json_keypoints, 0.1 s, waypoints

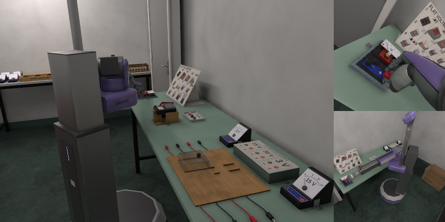R 628 510 43, 0 -1 -100, 89 -45 0, 18, tips 15 32 122, 24 64 123, 7 65 124, -8 28 67, -17 30 58. Base. Camera -777 -1274 606, 67 68 -31, 71 -71 -4
{"arm": {"points": [628.7, 511.5, 163.3, 611.3, 519.0, 43.3, 645.0, 501.9, 43.3], "thumb": [15.2, 31.6, 122.0], "index": [23.7, 64.0, 122.9], "middle": [6.7, 64.6, 123.6], "ring": [-7.8, 28.1, 67.3], "little": [-16.9, 30.1, 57.9]}, "base": [0.0, 0.0, 0.000]}

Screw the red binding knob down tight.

{"arm": {"points": [628.8, 510.5, 163.6, 607.0, 506.8, 43.6, 650.0, 513.3, 43.5], "thumb": [15.2, 28.9, 122.0], "index": [23.6, 66.8, 122.9], "middle": [6.8, 67.2, 123.6], "ring": [-7.8, 28.2, 68.3], "little": [-16.8, 29.9, 59.0]}, "base": [-0.6, 0.2, 0.000]}
